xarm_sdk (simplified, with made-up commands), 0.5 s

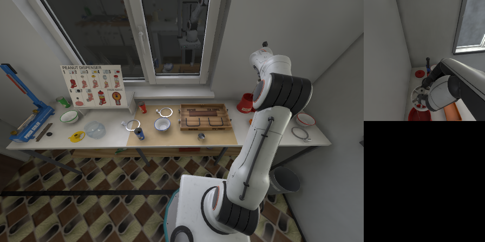R 824 -333 1110, 60 -14 -79, -23 -97 0, 5, tips 21 47 177, 22 83 179, 9 63 89, -14 60 80, -31 59 72. Base. Camera 17 164 1589, 61 7 -79, 11 -99 0
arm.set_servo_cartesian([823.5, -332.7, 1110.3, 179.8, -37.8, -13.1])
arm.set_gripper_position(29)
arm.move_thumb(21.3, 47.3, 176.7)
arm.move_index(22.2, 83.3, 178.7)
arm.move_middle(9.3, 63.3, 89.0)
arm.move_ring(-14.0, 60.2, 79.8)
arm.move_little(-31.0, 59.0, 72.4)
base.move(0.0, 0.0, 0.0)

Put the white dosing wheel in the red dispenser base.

arm.set_servo_cartesian([851.1, -316.5, 1106.0, 179.4, -38.4, -12.8])
arm.set_gripper_position(0)
arm.move_thumb(22.4, 61.8, 172.7)
arm.move_index(24.3, 69.0, 174.2)
arm.move_middle(9.2, 63.2, 88.7)
arm.move_ring(-14.2, 60.6, 79.6)
arm.move_little(-30.4, 59.0, 72.3)
